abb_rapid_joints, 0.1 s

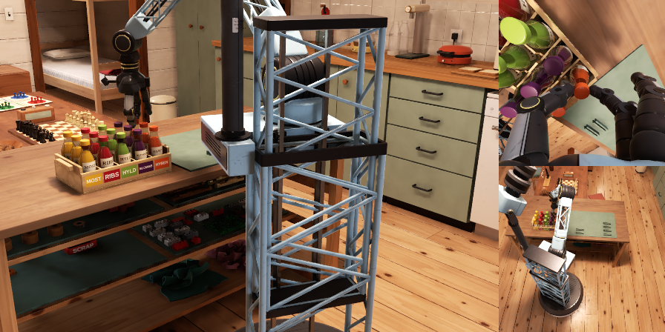R joints -10 42 32 101 -35 45 82, 643 371 963, 7 -2 -100, 93 -36 7, 26, tips 0 -26 175, 30 95 176, 0 23 178, -30 102 174. Torso joints 543. Base. Camera -1354 562 1464, 90 -28 -33, -30 -96 0
MoveAbsJ [-10.4,41.8,32.4,100.6,-35.5,45.4,82.2], vmax, fine, tool0;
g_MoveTo 26.0;
Set_thumb [0.0,-26.4,175.5];
Set_index [30.3,94.6,176.1];
Set_middle [0.0,22.9,177.8];
Set_ring [-30.3,101.5,174.3];
Set_torso [543.1];
Set_base [0.0,0.0,0.0];

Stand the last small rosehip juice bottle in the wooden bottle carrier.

MoveAbsJ [-10.3,41.8,32.4,100.7,-35.4,45.4,82.2], vmax, fine, tool0;
g_MoveTo 27.0;
Set_thumb [0.0,-27.4,175.5];
Set_index [30.3,96.6,175.1];
Set_middle [0.0,23.8,177.8];
Set_ring [-30.3,102.4,174.3];
Set_base [0.1,0.0,0.0];
